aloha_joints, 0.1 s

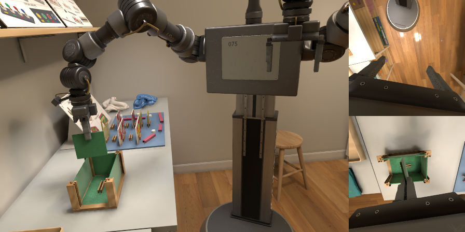R joints 117 3 129 89 50 28 53, 540 -486 232, 0 -1 -100, -83 -56 1, 3. L joints 141 26 -99 129 -69 43 -162, 356 150 439, 0 0 -100, 0 100 0, 110. Torso joints 767. Base. Camera 1133 149 576, -84 -41 -34, -41 91 -8
[2.453, 0.452, -1.720, 2.259, -1.210, 0.758, -2.821, 1.00, 2.043, 0.044, 2.248, 1.553, 0.871, 0.486, 0.933, 0.03, 0.767, 0.000, 0.000, 0.000]

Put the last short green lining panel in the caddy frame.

[2.452, 0.452, -1.720, 2.259, -1.209, 0.758, -2.821, 1.00, 1.981, 0.008, 2.266, 1.370, 0.948, 0.528, 1.240, 0.00, 0.767, 0.000, 0.000, 0.000]
